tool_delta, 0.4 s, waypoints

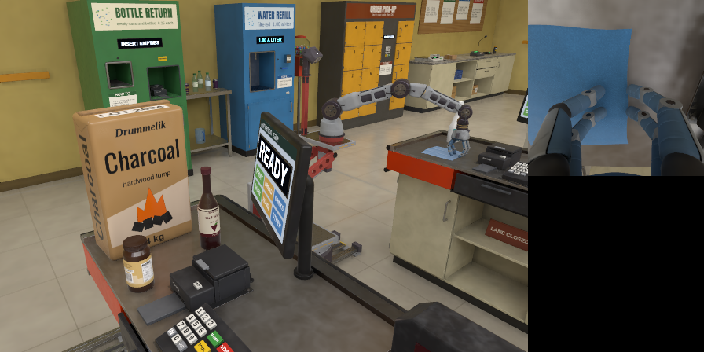R 1139 748 2229, 0 100 0, 64 0 -77, 29, tips 18 -23 147, 18 23 147, -18 23 147, -18 -23 147. Base. Camera 1628, 0 37 93, 100 1 0

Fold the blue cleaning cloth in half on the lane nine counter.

R500495501500500500487t500508500i500493500m500492500r500508500
